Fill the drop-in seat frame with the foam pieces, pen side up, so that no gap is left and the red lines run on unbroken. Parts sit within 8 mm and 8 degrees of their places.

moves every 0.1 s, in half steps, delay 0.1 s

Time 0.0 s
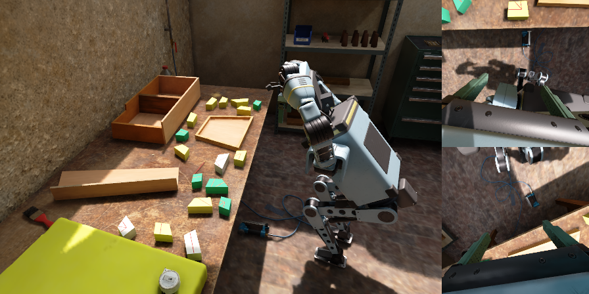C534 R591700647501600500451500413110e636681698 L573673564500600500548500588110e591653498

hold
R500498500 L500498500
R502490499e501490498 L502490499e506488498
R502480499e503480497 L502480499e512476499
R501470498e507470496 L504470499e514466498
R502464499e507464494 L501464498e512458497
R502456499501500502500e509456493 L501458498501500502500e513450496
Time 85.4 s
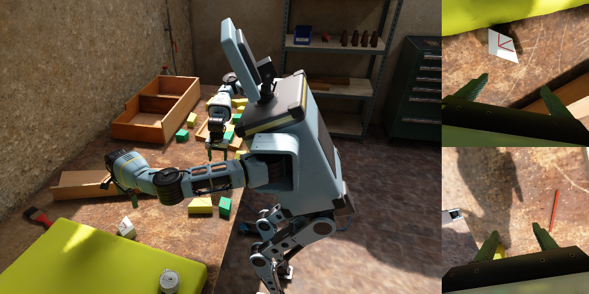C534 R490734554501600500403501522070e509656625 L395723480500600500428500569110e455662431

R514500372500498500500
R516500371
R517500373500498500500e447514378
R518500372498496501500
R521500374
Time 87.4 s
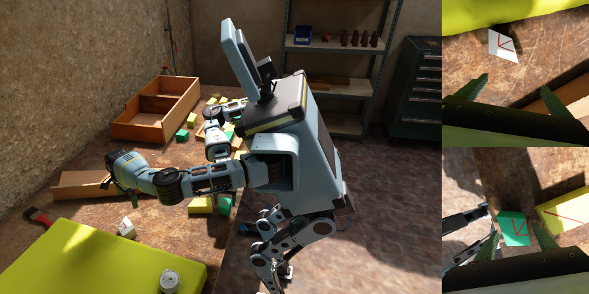C534 R499745491501600500402501519070e487672565 L395722480500600500428500569110e455661431

hold
hold
R500500500500500500475
hold
hold
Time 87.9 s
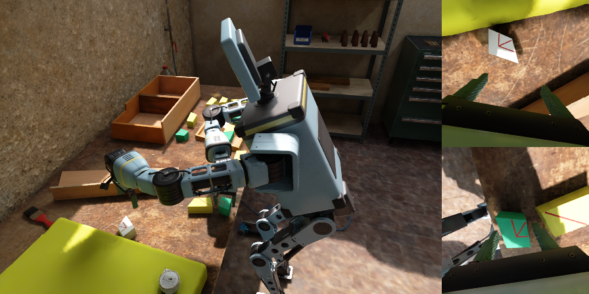C534 R499746491501600500402501519069e487672565 L395722480500600500428500569110e455661431

hold
hold
hold
hold
hold
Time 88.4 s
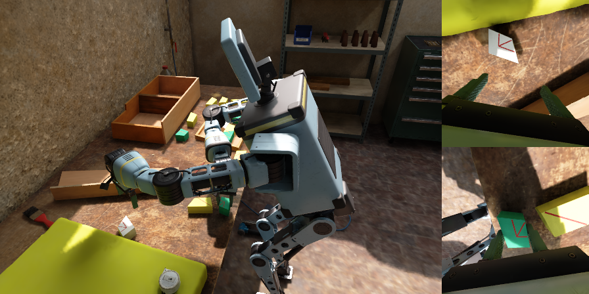C534 R499746491501600500402501519046e487672565 L395722480500600500428500569110e455661431

R498484509500504500500
R496462522500512500500
R487434551500530500500
R483418581500548500500
R478430608500562500500e509454616
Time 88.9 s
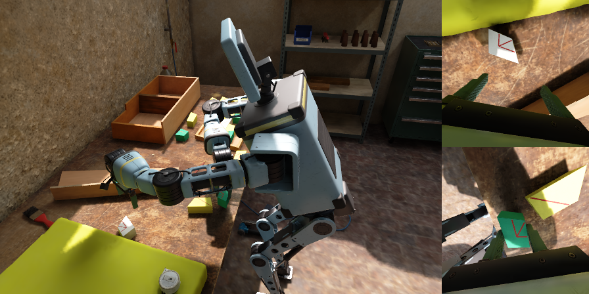C534 R497736499500600500406501534045e486668572 L395722479500600500428500569110e455661431

R476456623500570500500
R473482628500574500500
R475496625501574498500
R475500625501574498500
R475500625502574499500e570492609
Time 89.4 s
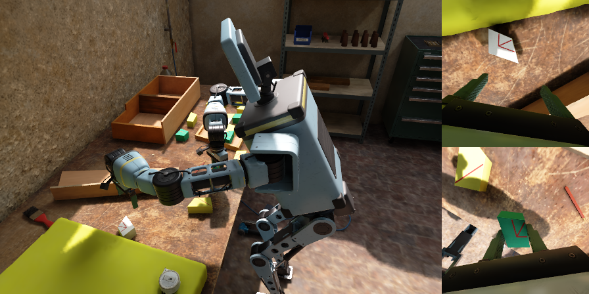C534 R490728531501600499447501585045e495662605 L395722480500600500428500569110e455662431

R475502627500574500500e578488603
R475502625500572500500
R475500625502574499500
R475500625502572499500
R473502626500572500500
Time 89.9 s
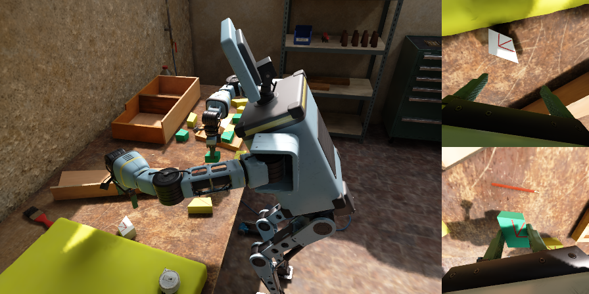C534 R483728565501600500513500599045e516660631 L395722480500600500428500569110e455662431

R473500626500574500500e577490547
R475500625500574500500e568486537
R475500625500572500500
R475500625500572500500
R473500626500574500500
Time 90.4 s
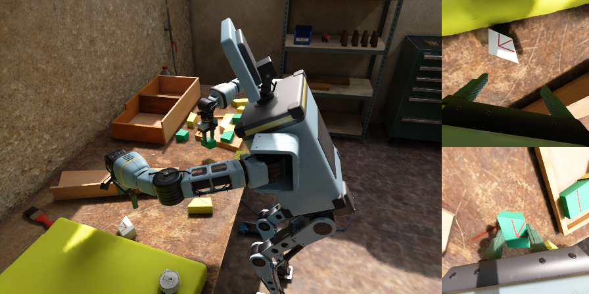C534 R477728599501600499573500568045e536658644 L395723480500600500428500569110e455662431

R473502626501574498500
R474500623502572499500
R475500625500572500500e509492504
R474500623500572500500
R475500613502566499500
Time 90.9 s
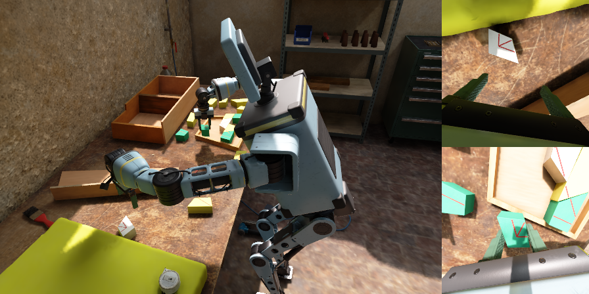C534 R470728633501600498600499506045e544658646 L395722480500600500428500569110e455661431

R481502595502556499500
R486500562501536502500
R493500533501518502500
R497500511502506499500
R499500502502502499500
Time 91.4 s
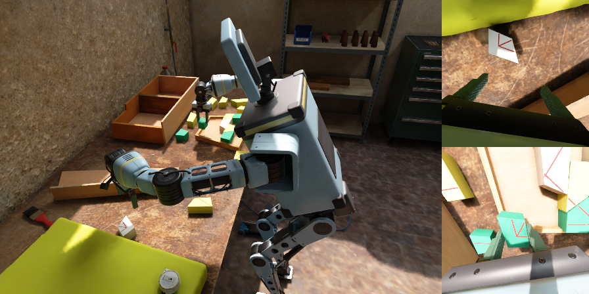C534 R466729651500600499595499470045e541658646 L395722480500600500428500569110e455661431

hold
hold
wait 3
R499508498502500499500
R499516498
R499526498501500498500
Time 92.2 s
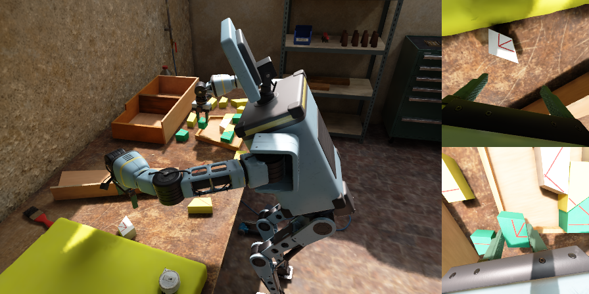C534 R466729652501600500595499469045e541658645 L395722480500600500428500569110e455661431

R500530500
R499534498
R500536500
R500532500
R500528500
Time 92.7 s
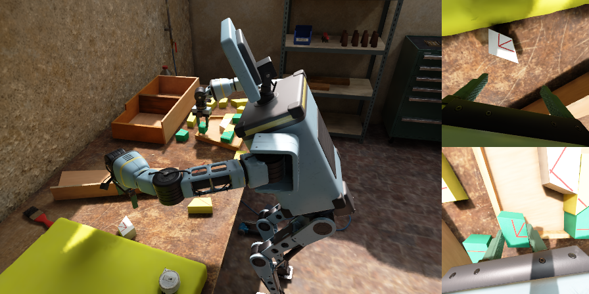C534 R466737651502600500595499469045e539661644 L395722480500600500428500569110e455661431

R497526497500502500500
R495526495501504502500
R497520497
R500512500500502500510
R500504500
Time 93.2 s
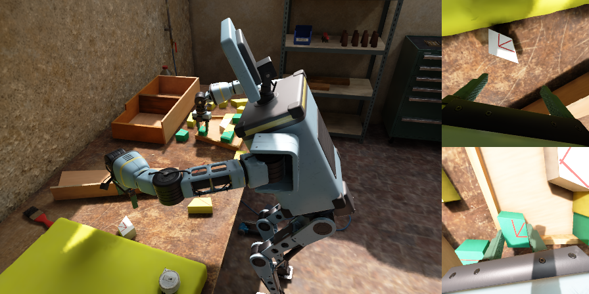C534 R465744650501600501595499468045e538664643 L395722480500600500428500569110e455661431

hold
hold
hold
hold
R500482500
R500466500
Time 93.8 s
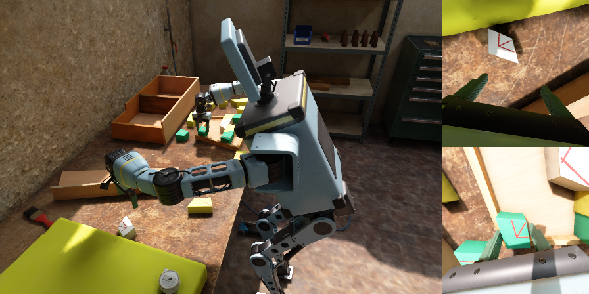C534 R465745650501600501594499467055e537664643 L395722480500600500428500569110e455661431

R499452496500498500500
R501450489500496500520
R500466463500488500500e507480504
R503488435500476500500
R503498406500466500500
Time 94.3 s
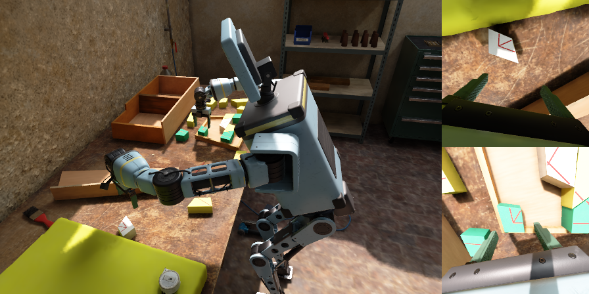C534 R465734645501600501596499474075e540660645 L395722480500600500428500569110e455661431

R503502385500460500500
R504502374499456498500
R504500374499456498500e470500488
R504500372500456500500e462500484
R504500372500456500500e454504477
